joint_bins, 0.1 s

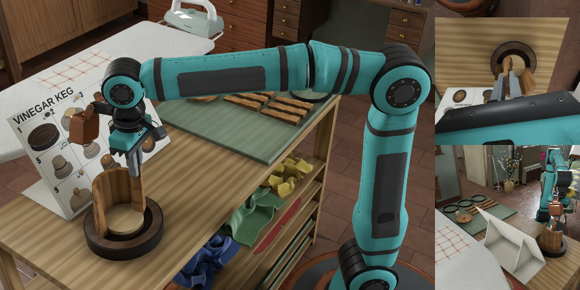R joints -40 0 95 0 85 23, 522 384 207, 0 -1 -100, -29 96 -1, 10. Camera -172 965 938, 49 -63 -60, -79 -62 0

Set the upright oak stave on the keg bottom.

126 131 125 128 127 135 1
